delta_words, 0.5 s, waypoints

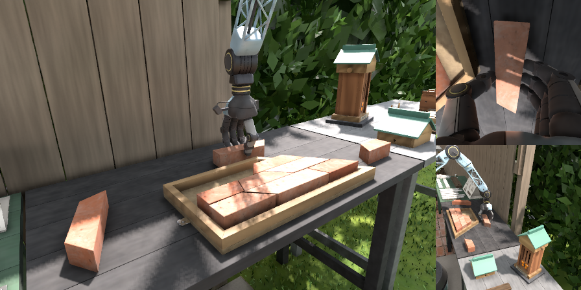R 70 313 888, 0 100 0, -46 0 89, 48, tips 0 -36 175, 30 35 178, 0 35 178, -30 35 178. Base. Camera 363, -1 33 95, 100 4 0

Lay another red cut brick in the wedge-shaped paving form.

R left 10 up 90 near 30 tipnear 1 close 15t500531489i500482496m500481495r500481495 B500500500
